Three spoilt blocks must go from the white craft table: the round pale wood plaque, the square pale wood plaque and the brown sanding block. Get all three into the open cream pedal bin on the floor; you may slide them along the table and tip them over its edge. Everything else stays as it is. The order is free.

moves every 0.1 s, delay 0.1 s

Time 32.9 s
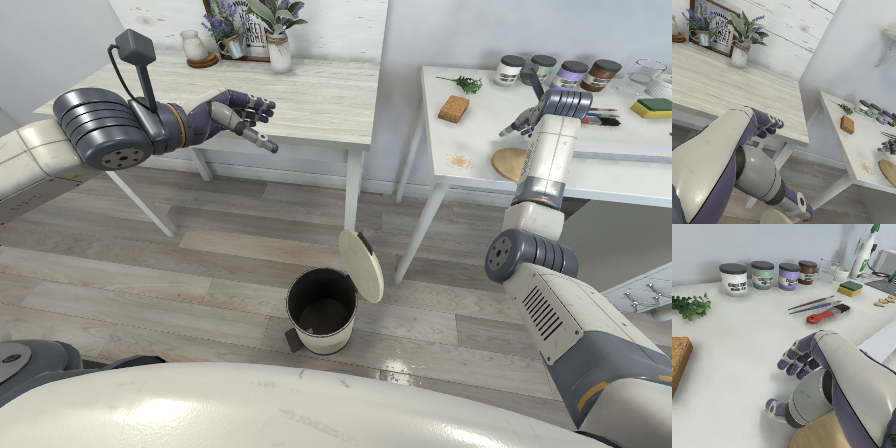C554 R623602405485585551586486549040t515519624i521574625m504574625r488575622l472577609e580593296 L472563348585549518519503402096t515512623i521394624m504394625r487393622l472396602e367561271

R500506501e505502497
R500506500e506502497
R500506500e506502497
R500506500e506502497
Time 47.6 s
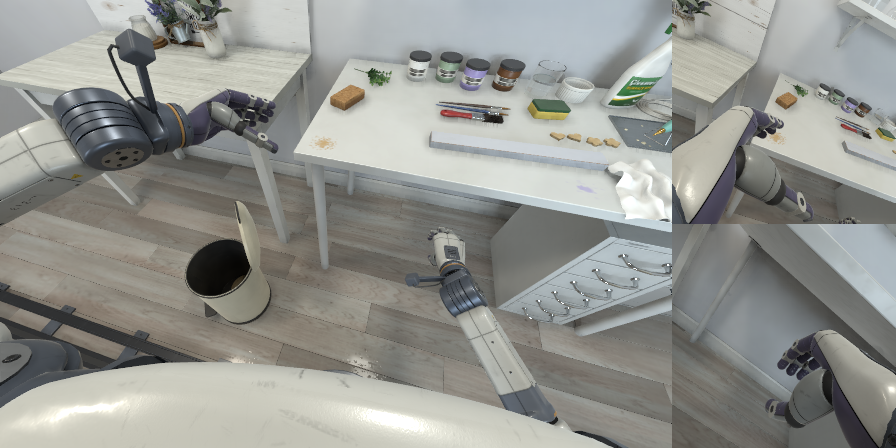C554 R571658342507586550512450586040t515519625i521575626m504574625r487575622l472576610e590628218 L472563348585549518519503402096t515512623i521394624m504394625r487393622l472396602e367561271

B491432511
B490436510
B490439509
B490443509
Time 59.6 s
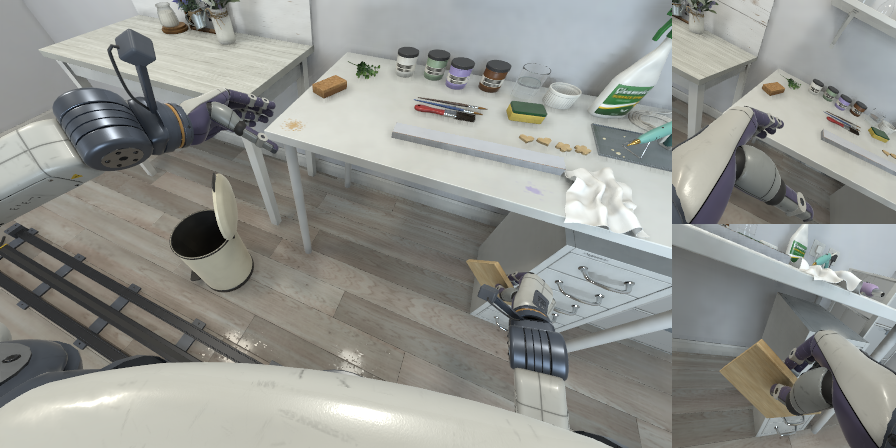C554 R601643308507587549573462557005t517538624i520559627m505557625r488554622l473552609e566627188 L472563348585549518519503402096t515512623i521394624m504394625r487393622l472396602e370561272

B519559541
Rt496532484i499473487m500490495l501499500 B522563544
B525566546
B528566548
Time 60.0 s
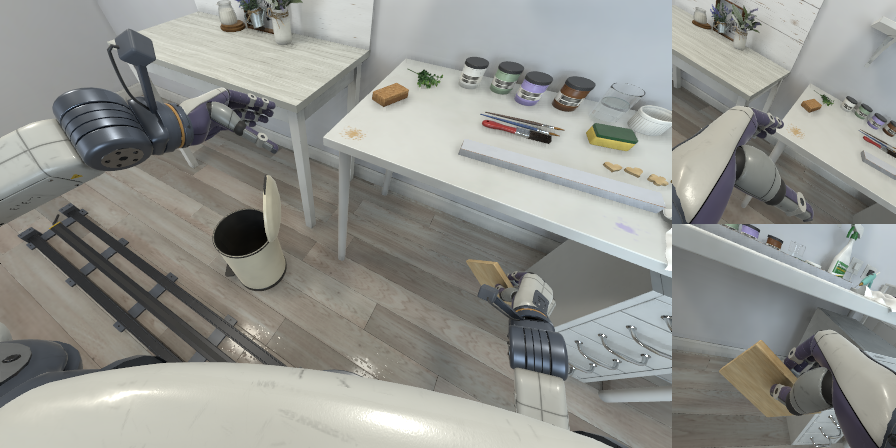C554 R601643308507587549573462557005t517537624i522558626m505557625r488554622l473552609e567627187 L472563348585549518519503402096t515512623i521394624m504394625r487393622l472396602e371561272

Rt497535483i497477489m500491496 B531567549
B533567549
B535565549
B538563549
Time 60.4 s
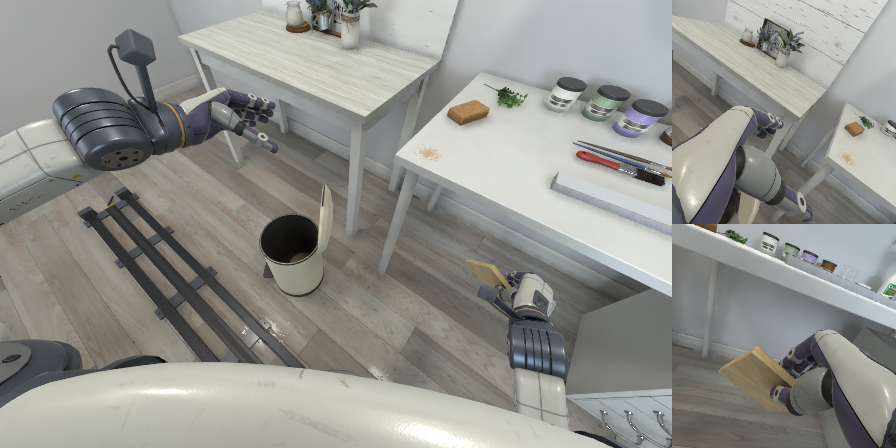C554 R601643308507587549573462557006t515535625i522557626m504556625r488554622l473553609e567627186 L472563348585549518519503402096t515512623i521394624m504394625r487393622l472396602e371561271

B538559547
B538555545
B537550542
B536544538
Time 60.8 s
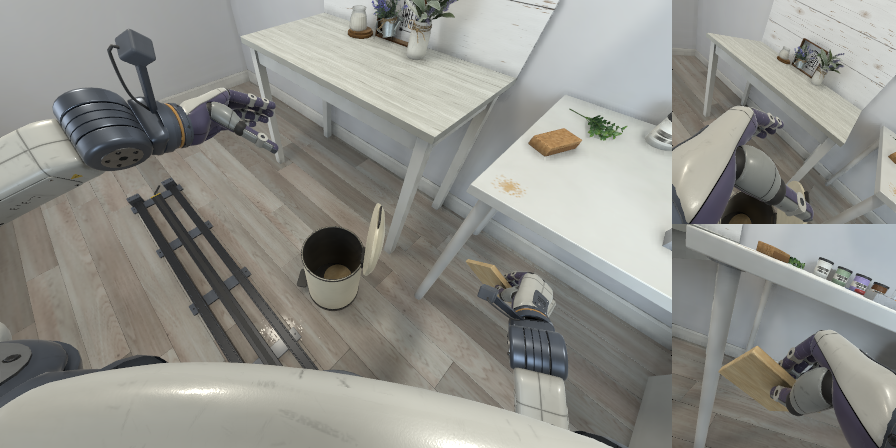C554 R602642308507587549573462557006t515535625i522557626m504556625r488554622l473553609e566627186 L472563348585549518519503402096t515512623i521394624m504394625r487393622l472396602e371561271

B532538533
B528532529
Rt498536482i497478490m500493496r500497499l502498499 B524526525
B520520520
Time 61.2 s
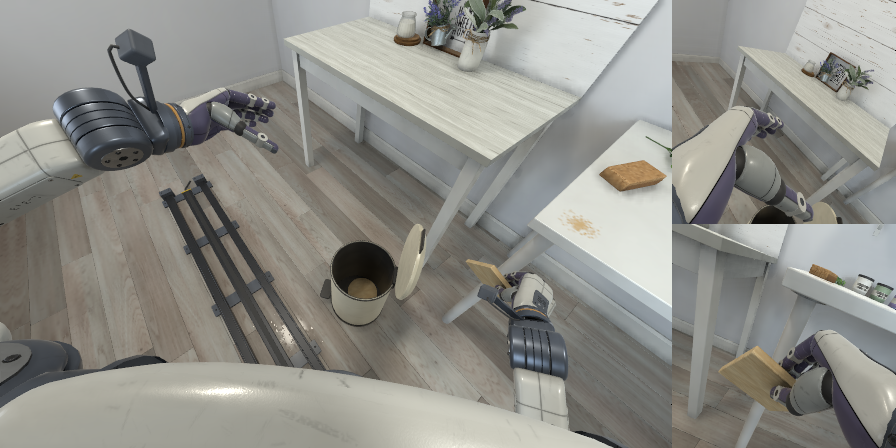C554 R602642308507587549573462557006t515535625i522557626m504556625r487554622l473553609e564627190 L472563348585549518519503402096t515512623i521394624m504394625r487393622l472396602e368561271

B514514514
B509508508
hold
hold
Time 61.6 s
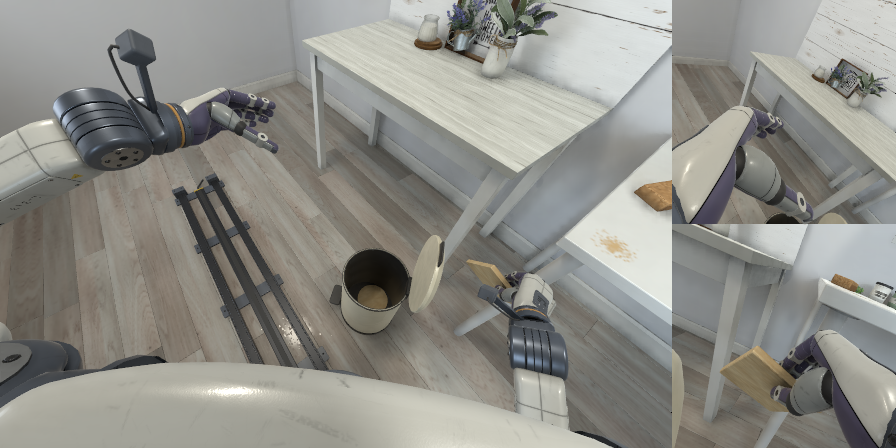C554 R602642308507587549573462557006t515536625i521557626m503556624r487554622l473552609e564627189 L472563348585549518519503402096t515512623i521394624m504394625r487393622l472396602e368561271

hold
hold
hold
hold
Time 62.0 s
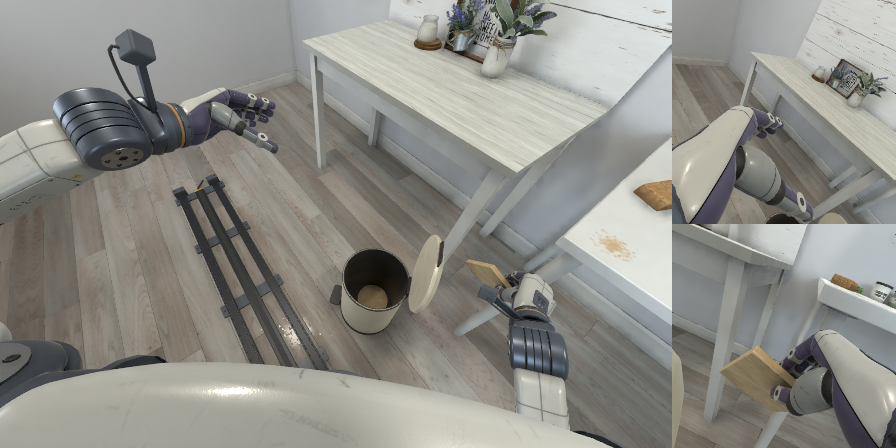C554 R601643308507587549573462557006t515536625i521557626m503556624r487554622l473552609e564627190 L472563348585549518519503402096t515512623i521394624m504394625r487393622l472396602e367561271

hold
R497488512e517503511
R493475525500499500500e532507526
R487464537500498499500e530512544
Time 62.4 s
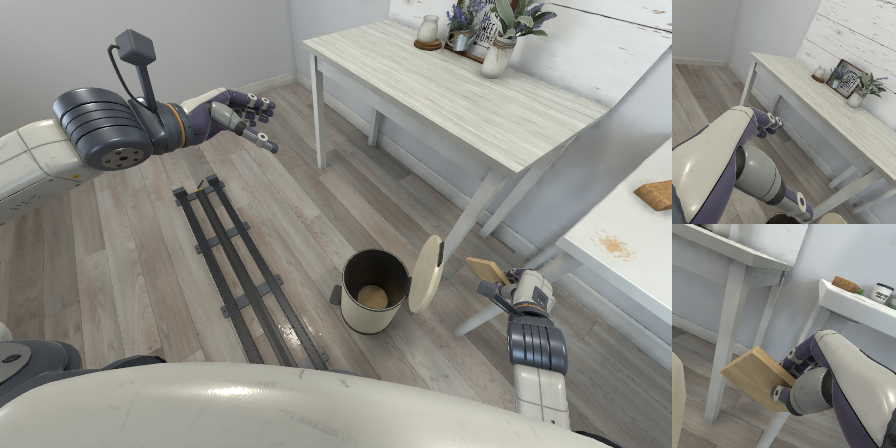C554 R600638312507587549573462557006t515536625i521557626m503556624r487554622l473552609e570628195 L472563348585549518519503402096t515512623i521394624m504394625r487393622l472396602e367561271

R481460542500496499500t500536482i498477489m501493497r501496499l500498499e519515558
R473460545500494498500e510513563
R467464545499491497500
R459472544499487495500
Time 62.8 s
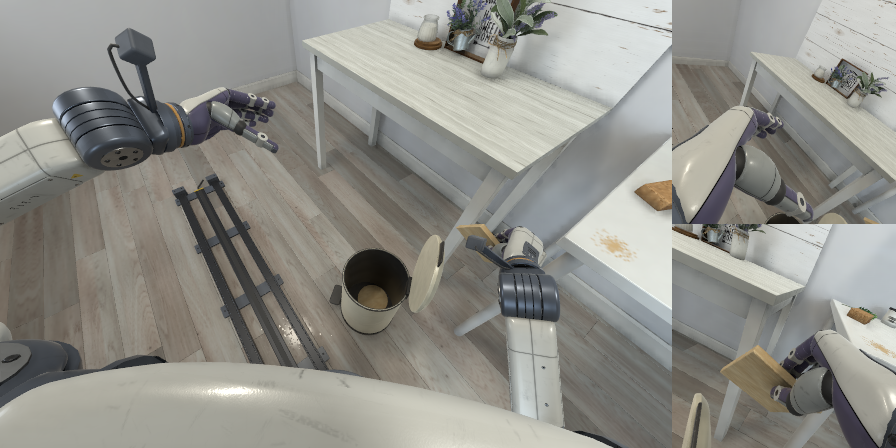C554 R592624328506587549568460561006t515536625i521557626m504556625r488554622l473552609e575632212 L472563348585549518519503402096t515512623i521394624m504394625r487393622l472396602e368561271

R453482540499483493500
R446496534498478491500
R445510527498475489500
R447525518498473488500e517495506
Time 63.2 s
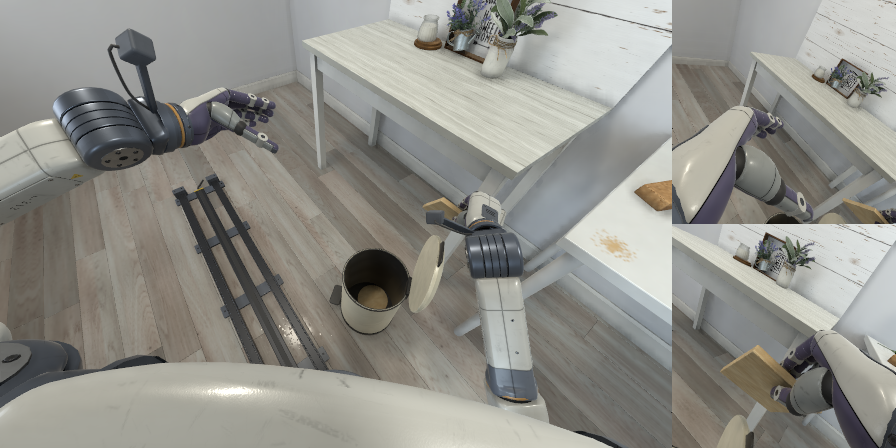C554 R572619343503588548546456577006t515536625i521557626m504556625r488554622l473552609e576633232 L472563348585549518519503402096t515512623i521394624m504394625r487393622l472396602e368561271

R450536511497472487500
R456546503497473486500
R460553499497473486500
R465559495497475485500
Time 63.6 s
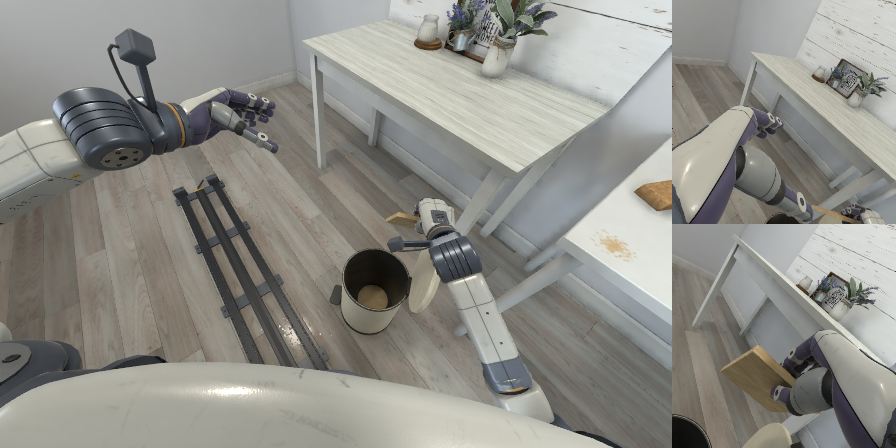C554 R552634347503589545505455589006t515536625i521557626m504556625r488554622l473552609e583631234 L472563348585549518519503402096t515512623i521394624m504394625r487393622l472396602e367561271

R469560493498478485500
R472562492498480485500
R475564492498482485500
R477564492498484484500e496500506
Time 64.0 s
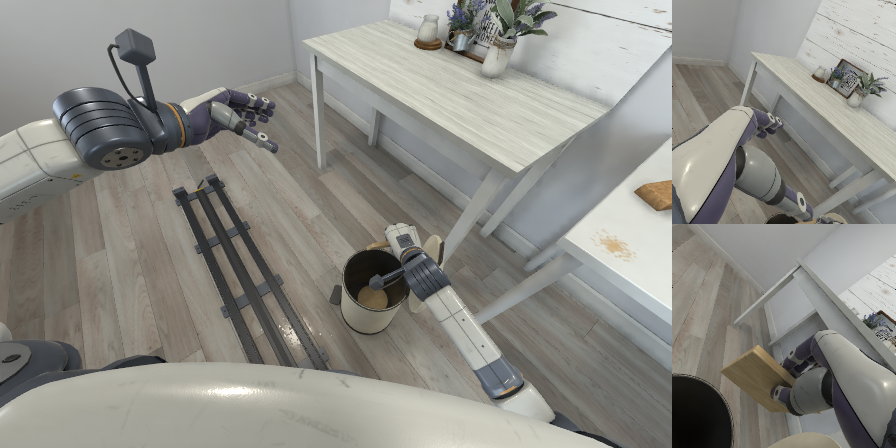C554 R540658345509589544469461587006t515536625i521557626m504556625r488554622l473552609e587630232 L472563348585549518519503402096t515512623i521394624m504394625r487393622l472396602e367561271

R479560493498486485500
R483550495499490487500
R487539496500493490500
R492521498
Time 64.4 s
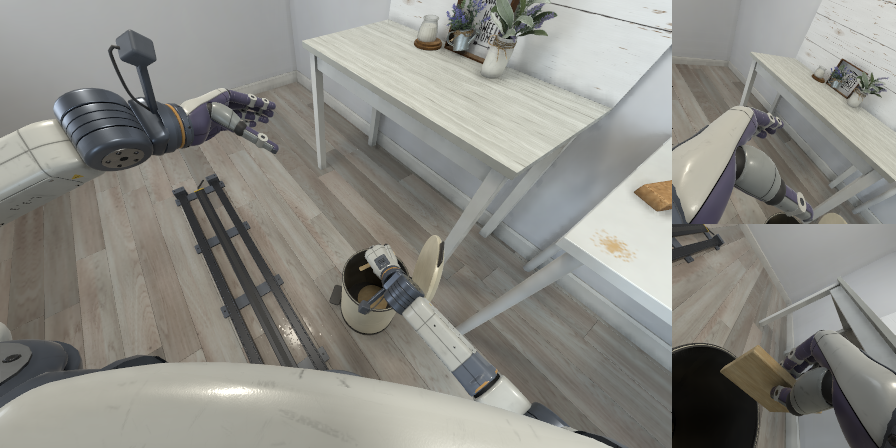C554 R533681342520587545447471580006t515536625i521557626m504556625r488554622l473552609e584631235 L472563348585549518519503402096t515512623i521394624m504394625r487393622l472396602e367561271

R497508499500499498500
hold
hold
hold
R500512500t499519493i500488495m500497498r500498499
